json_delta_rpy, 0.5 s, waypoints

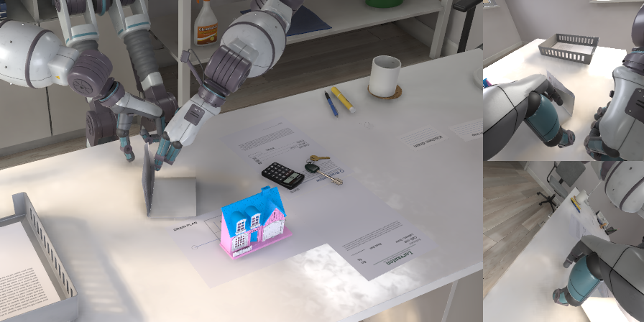R 701 -201 27, 25 -2 -97, 8 100 0, 38, tips 21 18 153, 21 98 155, 9 54 93. L 788 -186 76, -41 -17 -89, -64 75 15, 45, tips 21 -13 153, 21 -103 154, 8 -55 93. Camera 2104 -780 1106, -69 42 -59, 49 87 5

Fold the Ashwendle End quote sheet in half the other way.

{"right": {"position": {"x": -0.5, "y": 0.4, "z": -0.2}, "rotation": {"roll": -0.1, "pitch": 0.3, "yaw": 0.1}, "thumb": {"thumb_x": -0.4, "thumb_y": -0.5, "thumb_z": 0.0}, "index": {"index_x": 0.0, "index_y": -0.9, "index_z": -0.4}, "middle": {"middle_x": -0.1, "middle_y": -0.1, "middle_z": 0.5}}, "left": {"position": {"x": -13.4, "y": -6.5, "z": -1.0}, "rotation": {"roll": -0.9, "pitch": -9.2, "yaw": -28.9}, "thumb": {"thumb_x": -0.1, "thumb_y": 0.1, "thumb_z": 0.0}, "index": {"index_x": 0.0, "index_y": 0.1, "index_z": 0.0}, "middle": {"middle_x": 0.0, "middle_y": 0.0, "middle_z": -0.1}}}
